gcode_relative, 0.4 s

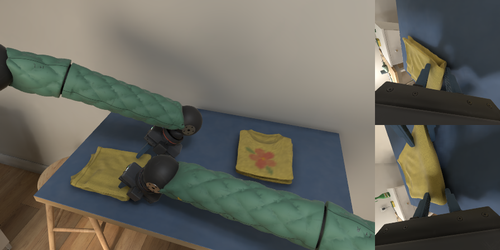R 653 113 31, 16 64 -75, 6 -76 -64, 37. L 780 130 30, -26 61 -75, 6 -76 -64, 35. Camera 239 -243 669, 73 30 -61, 38 -93 0

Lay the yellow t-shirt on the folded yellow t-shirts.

T1 G91 G1 X0.3 Y-4.5 Z-3.9 A0.0 B0.0 C0.0 S26.3
T2 G91 G1 X0.6 Y-4.3 Z-4.1 A0.2 B-0.2 C-0.1 S27.7
